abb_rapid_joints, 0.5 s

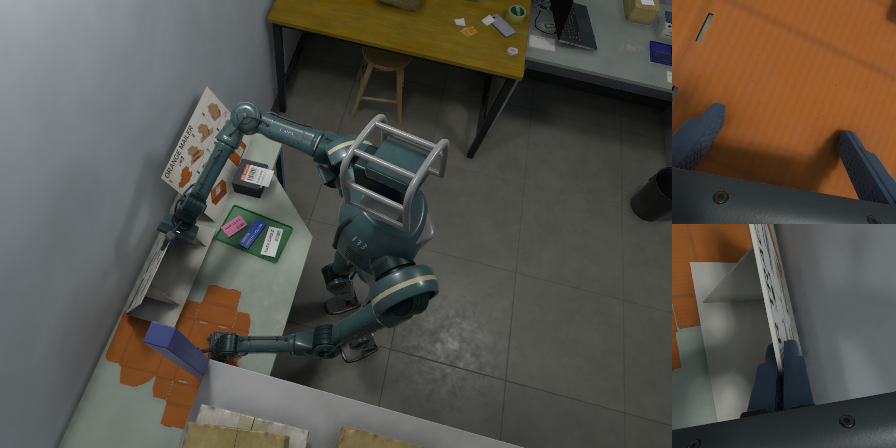R joints 103 41 -124 87 69 -34 1, 642 -232 252, 62 13 -77, 71 -51 49, 3. L joints 39 1 -30 47 19 -55 0, 626 89 18, 43 -16 -89, -36 -93 0, 99. Torso joints 495. Base. Camera 408 484 1671, -20 -39 -90, -94 35 5
T_ROB_R: MoveAbsJ [102.6,41.3,-123.9,86.9,69.1,-33.8,0.6], vmax, fine, tool0;
T_ROB_R: g_MoveTo 2.6;
T_ROB_L: MoveAbsJ [38.9,0.7,-29.6,47.3,18.7,-55.0,-0.2], vmax, fine, tool0;
T_ROB_L: g_MoveTo 99.2;
Set_torso [494.9];
Set_base [0.0,0.0,0.0];

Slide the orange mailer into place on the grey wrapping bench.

T_ROB_R: MoveAbsJ [102.6,41.3,-123.9,86.8,69.0,-33.8,0.6], vmax, fine, tool0;
T_ROB_R: g_MoveTo 0.0;
T_ROB_L: MoveAbsJ [29.8,-3.7,-32.5,58.9,3.2,-61.1,20.4], vmax, fine, tool0;
T_ROB_L: g_MoveTo 99.7;
Set_base [-0.1,0.0,0.0];
